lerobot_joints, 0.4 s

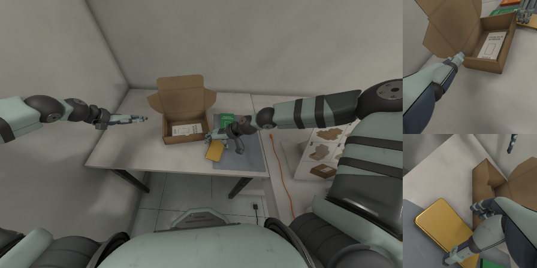R joints 124 37 35 118 12 -3 -79, 446 -103 794, 0 0 -100, 43 90 0, 81, tips 12 -11 103, 18 90 104, 3 91 105, -11 91 102. L joints 143 53 24 105 25 -29 -58, 481 253 878, -25 -21 -94, -84 53 11, 24, tips 47 -87 62, 22 -120 81, 3 -128 86, -15 -121 82. Torso joints 615. Base. Head -5 54. Camera 126 -5 1338, 58 -5 -81, -8 -100 0
{"right_j1.pos": 124.2, "right_j2.pos": 37.1, "right_j3.pos": 34.6, "right_j4.pos": 118.5, "right_j5.pos": 12.4, "right_j6.pos": -3.0, "right_j7.pos": -78.9, "right_grip.pos": 100, "right_thumb_x.pos": 12.3, "right_thumb_y.pos": -11.2, "right_thumb_z.pos": 103.0, "right_index_x.pos": 17.8, "right_index_y.pos": 90.1, "right_index_z.pos": 103.6, "right_middle_x.pos": 3.3, "right_middle_y.pos": 91.1, "right_middle_z.pos": 104.8, "right_ring_x.pos": -10.6, "right_ring_y.pos": 90.9, "right_ring_z.pos": 101.8, "left_j1.pos": 143.4, "left_j2.pos": 52.8, "left_j3.pos": 23.8, "left_j4.pos": 105.1, "left_j5.pos": 25.1, "left_j6.pos": -28.9, "left_j7.pos": -57.6, "left_grip.pos": 30, "left_thumb_x.pos": 46.9, "left_thumb_y.pos": -87.4, "left_thumb_z.pos": 62.2, "left_index_x.pos": 22.5, "left_index_y.pos": -120.1, "left_index_z.pos": 81.1, "left_middle_x.pos": 3.4, "left_middle_y.pos": -128.5, "left_middle_z.pos": 86.1, "left_ring_x.pos": -14.6, "left_ring_y.pos": -121.2, "left_ring_z.pos": 81.7, "t1.pos": 615.3, "forward.pos": 0.0, "left.pos": 0.0, "turn_left.pos": 0.0, "pan.pos": -4.6, "tilt.pos": 54.3}

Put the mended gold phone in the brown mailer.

{"right_j1.pos": 119.3, "right_j2.pos": 37.1, "right_j3.pos": 34.9, "right_j4.pos": 117.7, "right_j5.pos": 11.3, "right_j6.pos": 1.3, "right_j7.pos": -80.0, "right_grip.pos": 100, "right_thumb_x.pos": 12.4, "right_thumb_y.pos": -11.3, "right_thumb_z.pos": 102.9, "right_index_x.pos": 17.7, "right_index_y.pos": 89.8, "right_index_z.pos": 103.7, "right_middle_x.pos": 3.4, "right_middle_y.pos": 91.2, "right_middle_z.pos": 104.5, "right_ring_x.pos": -10.5, "right_ring_y.pos": 91.2, "right_ring_z.pos": 101.7, "left_j1.pos": 143.5, "left_j2.pos": 52.8, "left_j3.pos": 23.8, "left_j4.pos": 105.1, "left_j5.pos": 25.2, "left_j6.pos": -29.0, "left_j7.pos": -57.5, "left_grip.pos": 30, "left_thumb_x.pos": 46.9, "left_thumb_y.pos": -87.5, "left_thumb_z.pos": 62.2, "left_index_x.pos": 22.5, "left_index_y.pos": -120.7, "left_index_z.pos": 81.3, "left_middle_x.pos": 3.5, "left_middle_y.pos": -128.5, "left_middle_z.pos": 86.0, "left_ring_x.pos": -14.7, "left_ring_y.pos": -121.3, "left_ring_z.pos": 81.6, "t1.pos": 614.9, "forward.pos": 0.1, "left.pos": 0.0, "turn_left.pos": 0.0, "pan.pos": -4.6, "tilt.pos": 54.3}
